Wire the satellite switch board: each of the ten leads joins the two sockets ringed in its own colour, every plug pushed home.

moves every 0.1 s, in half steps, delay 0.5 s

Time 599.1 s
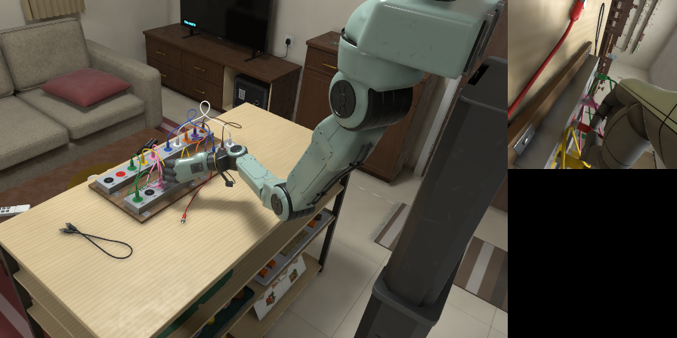C535 R443706539428537559435495424000t523543629i525566631m508552583r486549574e541661456

R502514502i505479486m500500497r500501497
R502518502m500501497r500501497
R502522502
R502526502
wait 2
R502520500
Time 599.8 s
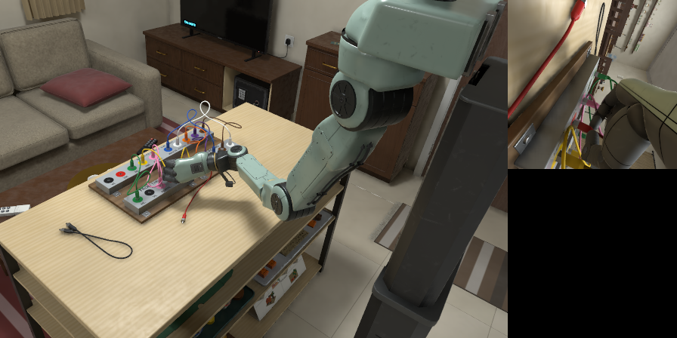C535 R443706539428537559435495424000t522544629i525566631m508553579r486550570e541661456

R500514500
hold
hold
R500506500t503520489i504480487m500500499r500501499
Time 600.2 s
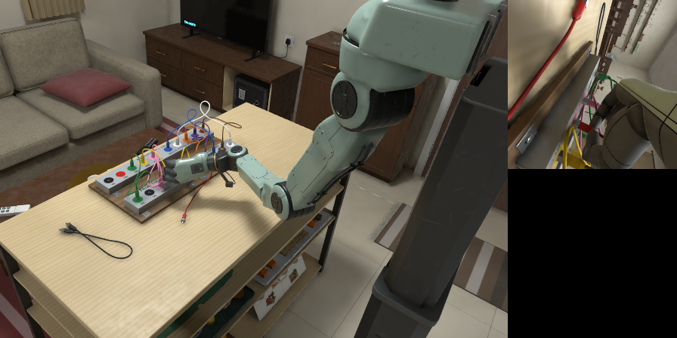C535 R443706539428536559435495424000t521544629i525566631m508554577r486551568e540661457

R500500500t503515491i504483490m500501498
R500498500t502511494i503487493r500501499
R500496500t501508496i502490495
R502496500t500507496i501492496
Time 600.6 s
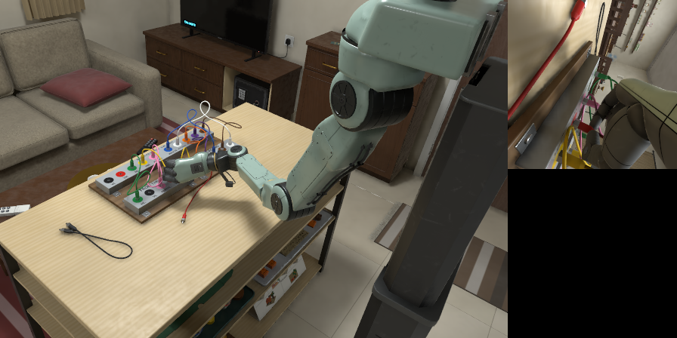C535 R443706539428537559435495424000t522544629i525566631m508554577r486551568e541661456

R502498502t500506497i500493496
R500496502t500505497i501494497m500499501
Rt500504498i501495498r500499501
Rm500499502r500499502
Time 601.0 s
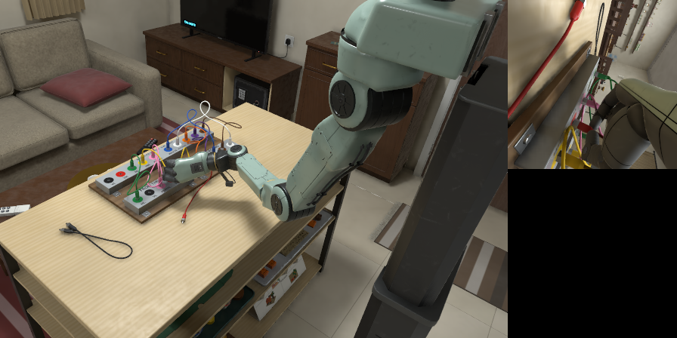C535 R443706539428537559435495424000t522544629i525566631m508555575r486552567e541662456

Rm500499503r500498502
Rt500505497i501494497m500499504r500499503
R500504500t501513493i502487492m500500504r500499503
R500508500t502522487i504479486m500500502r500500502
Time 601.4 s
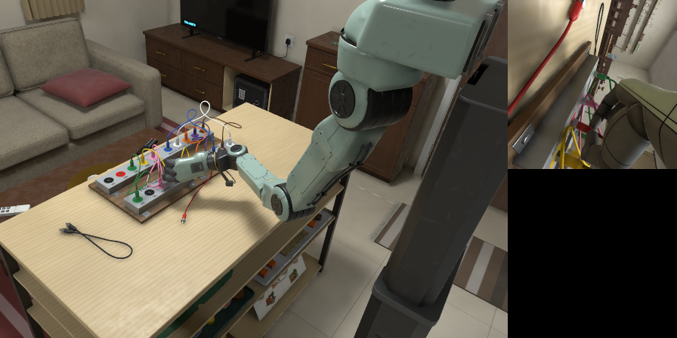C535 R443706539428537559435495424000t523543629i525566631m508554575r486552567e541662456

R500514500t503526483i504475481m500501499r500500499
R502520500t504526483i503475481m500500497r500501497
R502522500m500500497
R502528498m500500497r500501498
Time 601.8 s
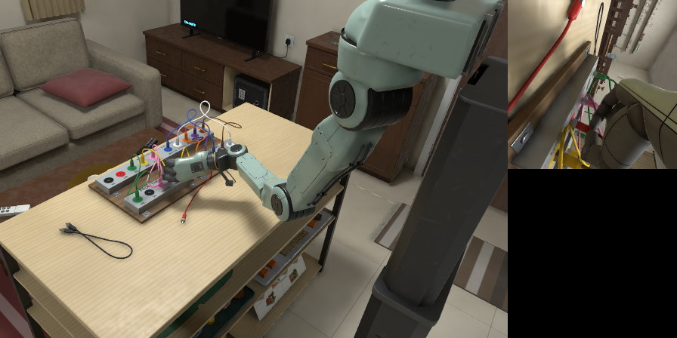C535 R443705539428537559435495424000t523543629i525565631m508553578r486551569e541662456

R502532498i506476483m500501498
R502536498
R502536498
hold
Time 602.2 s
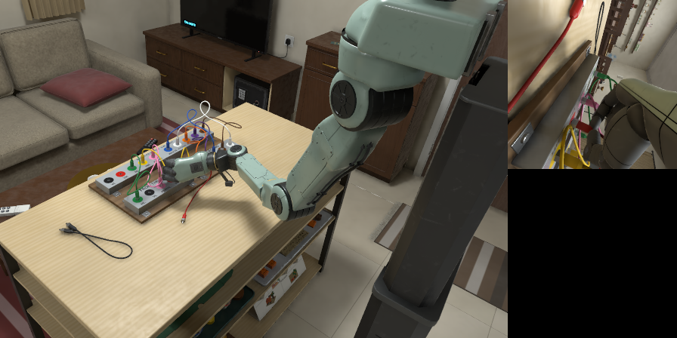C535 R443706539428536559435495424000t520546628i525564630m508553579r486551570e541661456

R502526498
R502520498
hold
R502520498
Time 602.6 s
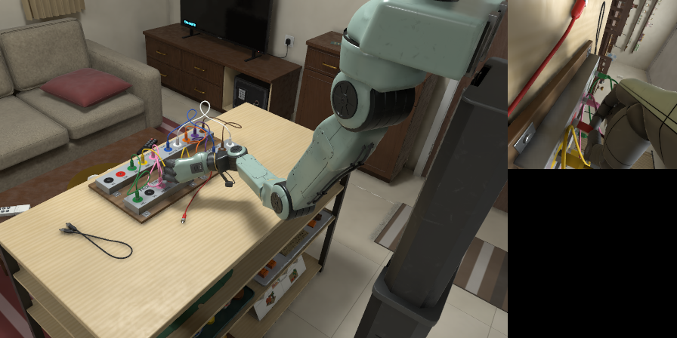C535 R443706539428536559435495424000t520546628i525564630m508554576r486552568e540661457

hold
hold
R502508500t506521487i505478486m500500499r500500499
R500500500t505517490i504482489r500501498
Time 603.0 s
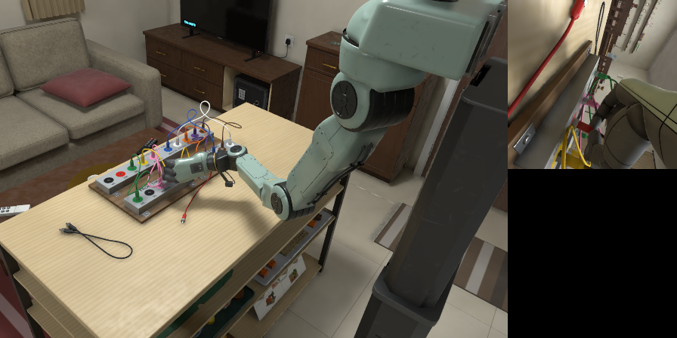C535 R443706539428537559435495424000t520546628i525564630m508554576r486552568e540661456

R500498500t504513493i503485492m500501498
R502498500t504509496i502490495
R502496502t503506497i501493496
Rt503505498i501494497m500499501
Rt502504498i501495498r500500501
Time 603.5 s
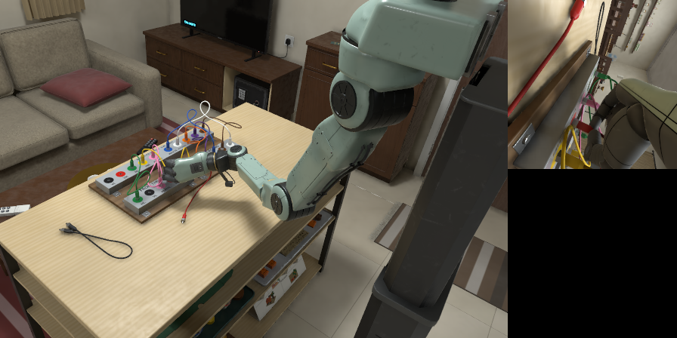C535 R443706539428537559435495424000t520546628i525564630m508554576r486552568e541661456

Rm500499502r500499501
R500498502t502503498i501496498m500500502r500499502
Rm500499503r500499503
Rt501503499m500499503r500499503
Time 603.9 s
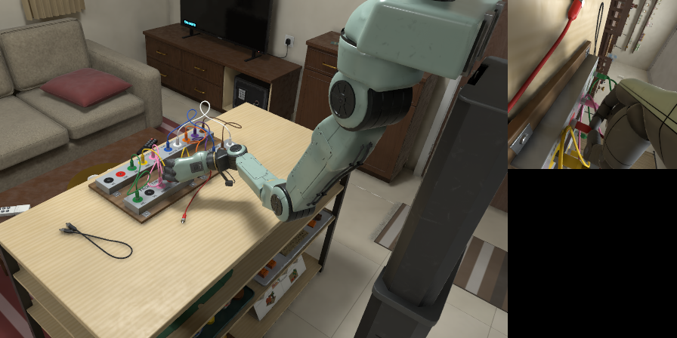C535 R443706539428537559435495424000t521545629i525564631m508554574r486553566e541662456

Rm500499504r500499503
R502500500t501503499i500497499r500499502
Rt501501499i500500499m500500504r500499503
Rt500497499i499506499m500500506r500499506
Rt501495499i499509499r500499507
Rt500495500i499509500m499501504r500499506
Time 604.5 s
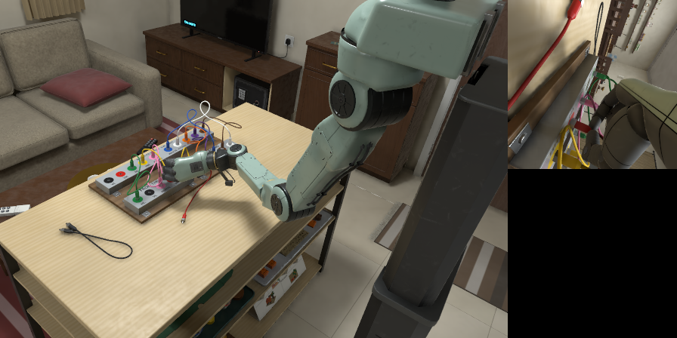C535 R443705539428537559435495424000t522545629i525564631m508553578r486551570e541662456

Ri499507500m500500503
Ri499505500m500500503
hold
R502500496t500499500i499504501m500500502
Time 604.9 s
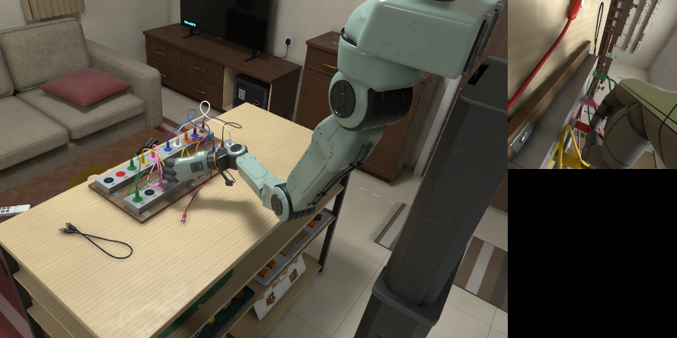C535 R443705539428537559435496424000t522543628i525567630m508553584r486549575e541662455

R515494485
R528486474
R536470468i500500501
R540460466i500498500
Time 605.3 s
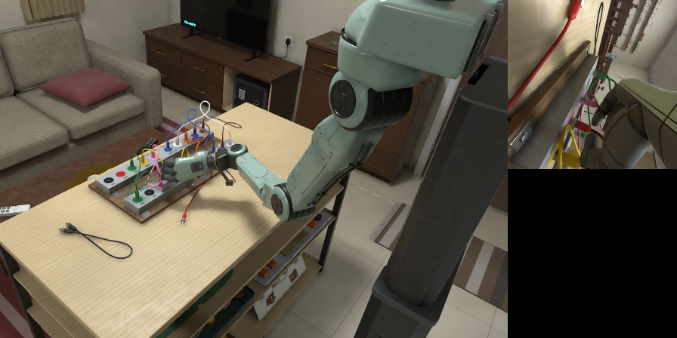C535 R443705539428537559435495424006t522539629i524575630m508553588r486549579e541662456

R534466466498500500500i500497500
R526480471496502500500
R515492481486504495500
R507500490476508491500
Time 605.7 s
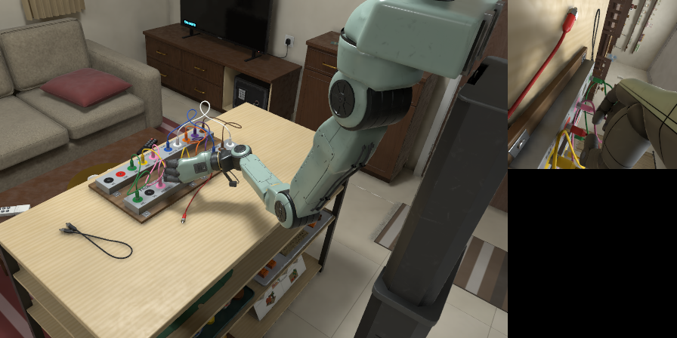C535 R448703535428537559435496424008t522538629i523578631m508553590r486549579e544664451

R502502494471510488500
R502504494469512488500
R502506494469512486500
R502506492469512486500
